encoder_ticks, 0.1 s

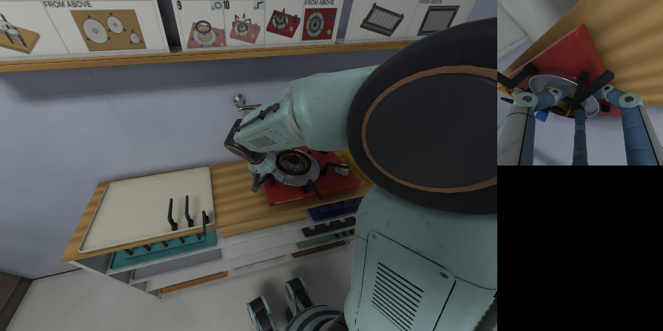R joints -9 4 115 -42 53 14, 421 -62 115, 15 -48 -86, 93 35 -3, 41, tips 0 -30 147, 25 14 147, -24 14 147. Torso joints 151. Base. Head -23 45. Camera 58 179 584, 65 -27 -71, -39 -92 0
1948,2097,3355,1574,2646,2209,41,0,-30,147,25,14,147,-24,14,147,151,0,0,2048,1790,2559

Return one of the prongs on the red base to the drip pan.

1947,2097,3355,1574,2646,2209,32,0,-25,147,20,11,147,-20,11,147,151,0,0,2048,1791,2559
